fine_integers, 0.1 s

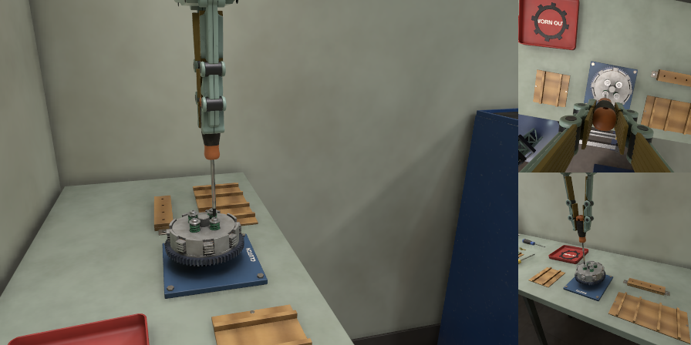R 773 -10 276, 1 0 -100, 67 -74 0, 31. Base. Camera 429 524 395, 42 -85 -32, -90 -44 0
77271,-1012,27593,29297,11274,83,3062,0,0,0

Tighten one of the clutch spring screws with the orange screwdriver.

77181,-1055,27593,26825,16309,-47,2129,-4,0,1
